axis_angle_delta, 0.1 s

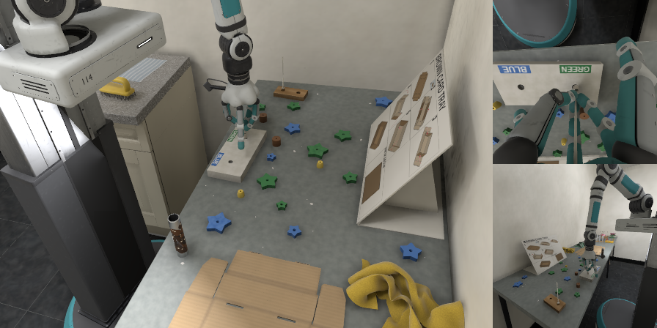R 290 326 869, 0 0 -100, 73 68 0, 0, tips 0 -5 146, 94 -30 143, 6 7 147, -6 7 147, -97 -31 142. Base. Camera 818 -552 1568, -40 66 -64, 88 46 -7

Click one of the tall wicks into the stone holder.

position: 0.0 -0.1 0.8; thumb: 0.0 0.5 -0.3; index: 0.1 0.0 0.0; middle: -0.3 -0.4 -0.3; ring: 0.2 -0.2 -0.2; little: -0.5 -0.2 -0.4
base: 0.0 0.0 0.0
